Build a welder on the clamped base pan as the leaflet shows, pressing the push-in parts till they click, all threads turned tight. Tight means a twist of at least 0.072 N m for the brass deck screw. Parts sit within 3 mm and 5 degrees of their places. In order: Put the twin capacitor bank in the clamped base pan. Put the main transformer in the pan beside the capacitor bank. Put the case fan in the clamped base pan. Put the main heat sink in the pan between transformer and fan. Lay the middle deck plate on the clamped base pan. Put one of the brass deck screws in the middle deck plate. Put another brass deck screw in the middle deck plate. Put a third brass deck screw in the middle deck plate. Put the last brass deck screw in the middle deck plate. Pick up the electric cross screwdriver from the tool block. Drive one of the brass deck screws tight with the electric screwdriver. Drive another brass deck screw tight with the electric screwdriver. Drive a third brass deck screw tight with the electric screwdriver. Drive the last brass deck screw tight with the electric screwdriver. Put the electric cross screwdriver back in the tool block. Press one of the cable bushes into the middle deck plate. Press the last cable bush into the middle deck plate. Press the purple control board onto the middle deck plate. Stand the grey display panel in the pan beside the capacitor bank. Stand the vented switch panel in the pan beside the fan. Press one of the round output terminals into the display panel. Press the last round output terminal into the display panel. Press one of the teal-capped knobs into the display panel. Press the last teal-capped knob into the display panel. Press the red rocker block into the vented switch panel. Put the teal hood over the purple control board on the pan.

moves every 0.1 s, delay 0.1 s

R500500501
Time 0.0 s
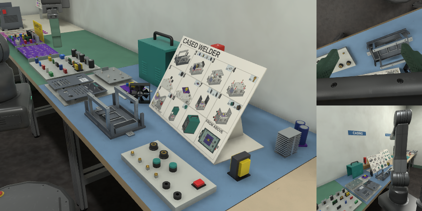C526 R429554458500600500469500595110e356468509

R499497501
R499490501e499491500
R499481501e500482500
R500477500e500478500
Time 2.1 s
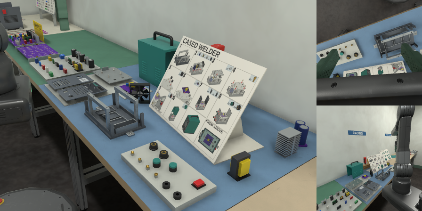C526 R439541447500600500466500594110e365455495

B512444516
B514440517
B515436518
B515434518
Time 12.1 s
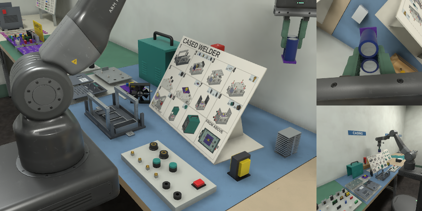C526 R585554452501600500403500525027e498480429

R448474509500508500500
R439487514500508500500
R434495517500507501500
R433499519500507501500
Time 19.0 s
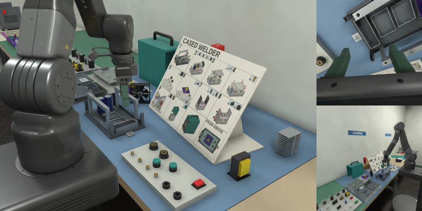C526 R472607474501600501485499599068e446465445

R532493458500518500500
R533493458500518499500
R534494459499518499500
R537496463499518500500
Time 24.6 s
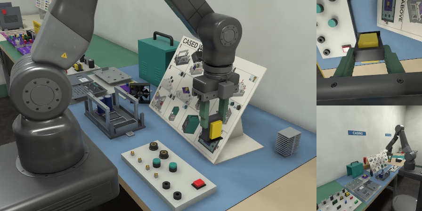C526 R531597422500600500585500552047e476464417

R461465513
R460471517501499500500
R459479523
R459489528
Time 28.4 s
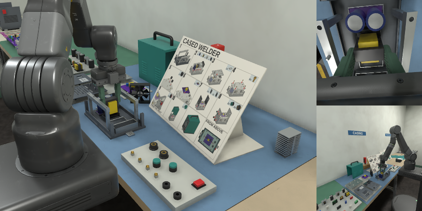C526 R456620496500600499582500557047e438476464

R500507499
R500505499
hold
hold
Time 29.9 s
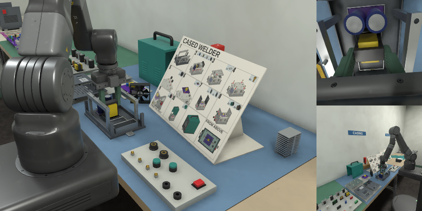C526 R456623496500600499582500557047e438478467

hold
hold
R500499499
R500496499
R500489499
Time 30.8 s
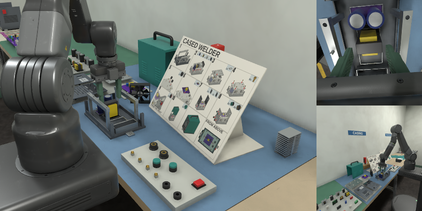C526 R455614496500600499582500557056e438473460

R510482514500489500500
R514491519500486500500
R516497522500484500500
R516499522500483500500
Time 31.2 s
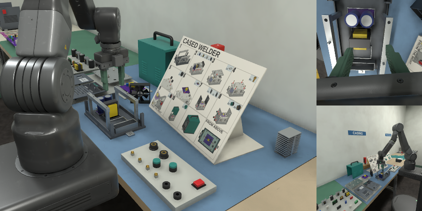C526 R460606502500600499573500569056e439470456

R515500521500482500500
R515499522501482500500
R516499522501483500500
R516499522500483500500
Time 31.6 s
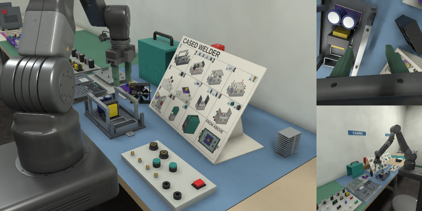C526 R466606512500600499552500585047e443474461

R516499522500483500500
R515499522501483500500
R515499522501483500500
R515500521500483500500
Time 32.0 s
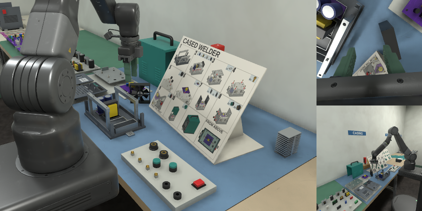C526 R473606522500600500528500596047e447478466

R513504518500485500500
R509508513501489500500
R505511507501494500500
R503510502500497500500
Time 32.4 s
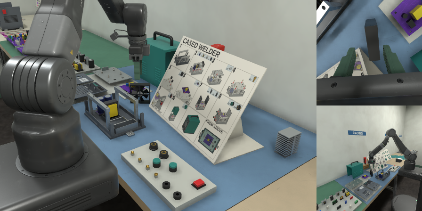C526 R479608530500600500507500600047e450483472

R501505500
hold
hold
hold
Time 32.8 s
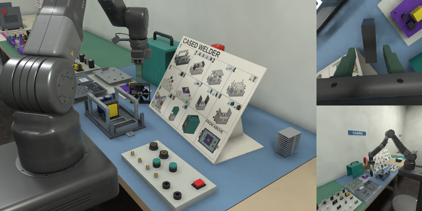C526 R480611531500600500504500600047e451485474

R500506499
R501513499
R501518498
R501519498
R500516498
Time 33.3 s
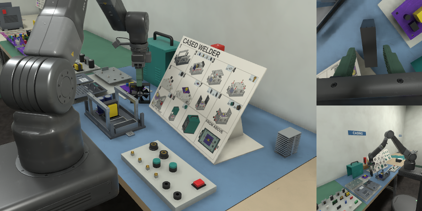C526 R480616531500600500504500600047e452488476

R500511499
R499505499
hold
hold
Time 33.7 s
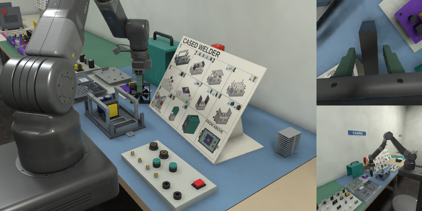C526 R480621531500600500504500600047e452491479

R500499499501501500460
R500499499501501500460
R500499499500500500460
hold
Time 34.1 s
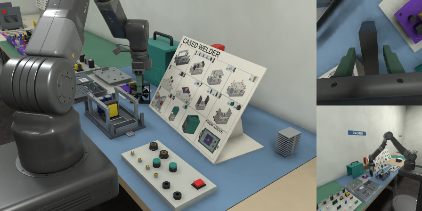C526 R480621531500600500505500600047e452491479

hold
R500499499500500500472
R500498499
R500494498
R500488498
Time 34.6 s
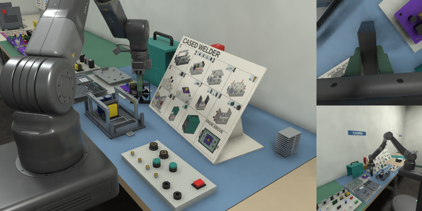C526 R480621531500600500505500600024e452491479

R499478494500498500500
R498468489500495500500
R496459482500491500500
R495455475500489500500
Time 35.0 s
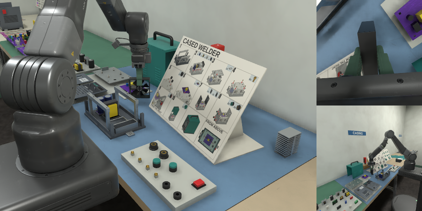C526 R480613529500600500501500600024e451485474

R495454471500487500500
R495457469500486500500
R493465464500486500500
R492475458500486500500
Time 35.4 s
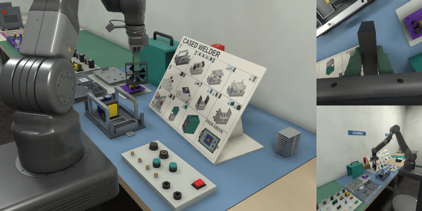C526 R478594518500600501482499598024e448471457

R491486451499486500500
R490495447499486500500
R490499446500486500500
R491501446500486500500
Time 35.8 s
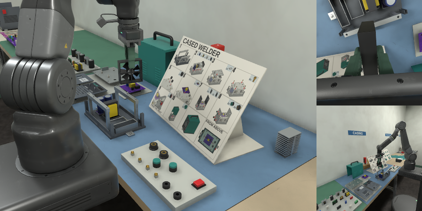C526 R473587498500600500462500592024e444462439

R492508453499488500500
R493518463499490500500
R496531478500494500500
R498541489500497500500
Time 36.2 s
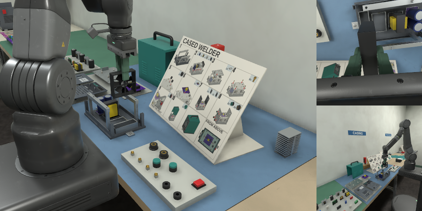C526 R470591478500600500445500584024e442459429

R499543496
R500537499
R500525499
R500514499
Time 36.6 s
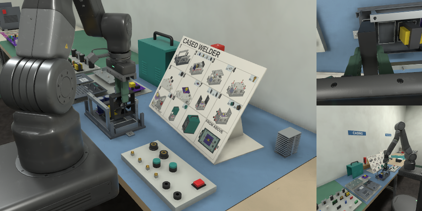C526 R469608475500600500443500582024e446465446

R500506499
hold
hold
hold
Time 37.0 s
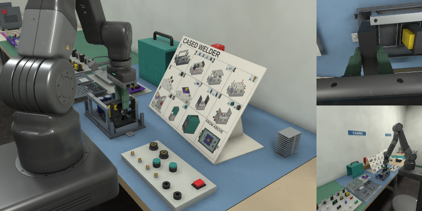C526 R469613475500600500443500582024e447468450

R500502500
R501505500
R501507501
R501509501500501499500
R500510500
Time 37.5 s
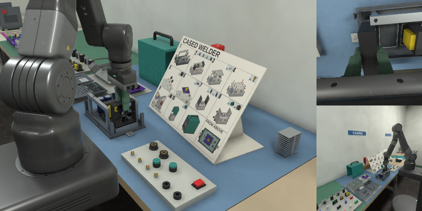C526 R469615475500600500443500582024e447469453

R500511499
R500508499
R500506499
hold
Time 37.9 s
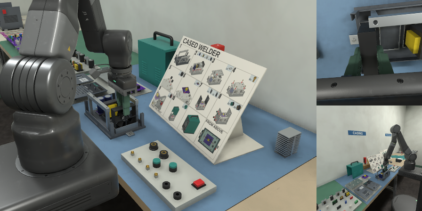C526 R469619476501600500444501583024e448472458

hold
R500501499500500500510
R500501499500500500509
hold
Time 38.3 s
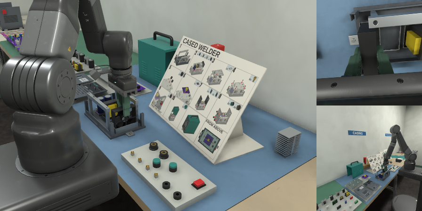C526 R469620476501600500444500583024e448472458

hold
R500499499
R500494499
R500488498
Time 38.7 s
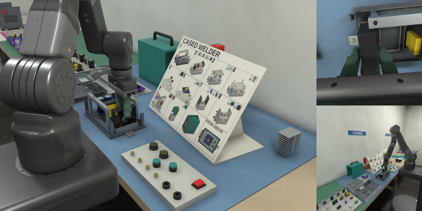C526 R469620476501600500444501583033e448473459

R503479495501502500500
R506473490501505500540
R512471481500510500540
R518471474500514500540
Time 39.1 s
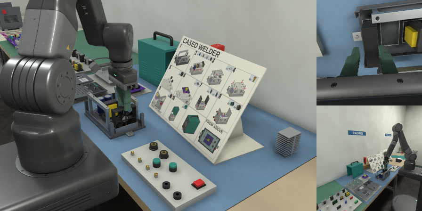C526 R471612474501600501447500585033e447467449

R522472470500517500539
R523473467500519500500
R523474466499519500500
R523473466499519500500
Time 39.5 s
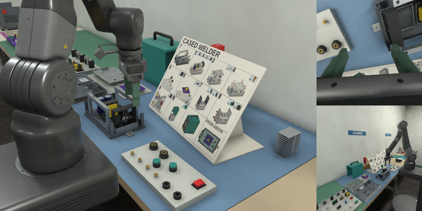C526 R479600462501600501469500595076e448460430

R523473467500519500500
R523473467500519500500
R524474467499519500500
R525475468499519500500
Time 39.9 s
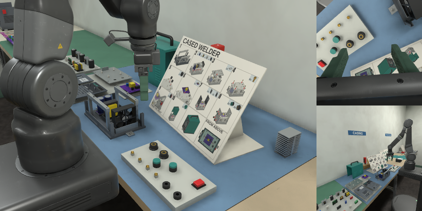C526 R489588447500600501497499600076e444456413

R528478471500518499500
R532483475500518499500
R539490480499519500500
R544496485499519500500
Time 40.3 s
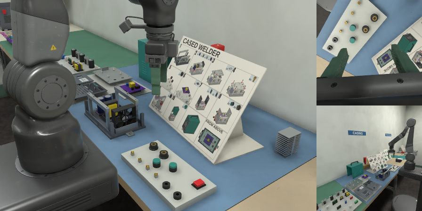C526 R501579434501600501524499597076e441455405

R547500487499519500500
R548501487499519500500
R548501488500519500500
R547500488500519499500
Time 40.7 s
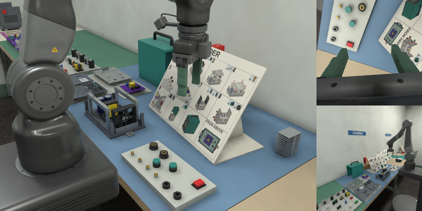C526 R520578427500600500551500586076e454457410

R546500488500519499500
R546501489500518500500
R545505494499517500500
R544509501499516499500
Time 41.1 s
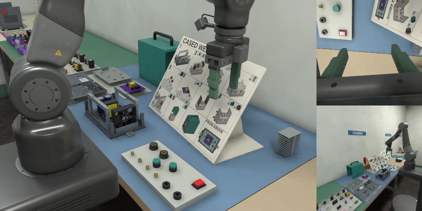C526 R540578422499600501573500568076e469461413

R542516510500512499500
R541521516500507500500
R541524519500503500500
R542524520500501499500
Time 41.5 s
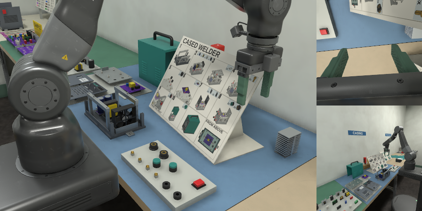C526 R560585425499600500584501554076e487469418

R542525520
R541525520
R541525520
R539525520
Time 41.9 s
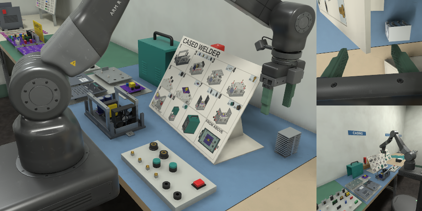C526 R578596433499600500585501553076e504483424

R532528516
R523529512
R511524506
R503517502
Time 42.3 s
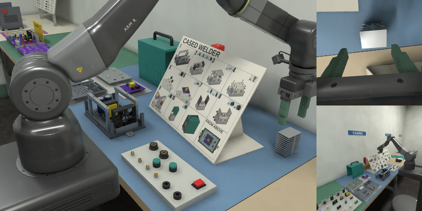C526 R593608440499600500585501553076e517498430

R500508500
hold
hold
hold
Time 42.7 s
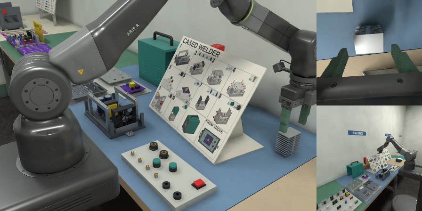C526 R594613441500600500585500553076e519501431

hold
hold
R497499501
hold
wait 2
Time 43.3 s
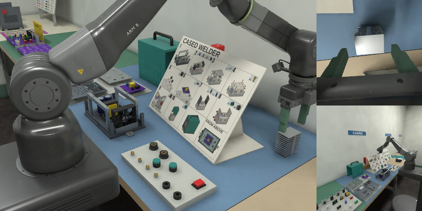C526 R594613441500600500585500553076e518501431

R499504500
R498511500
R498516500
R498518500
R498514500
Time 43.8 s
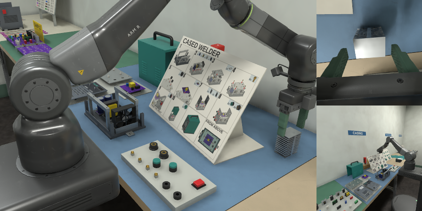C526 R594617441500600500585500553076e520503431

R499510500
hold
hold
R499498500500501500460
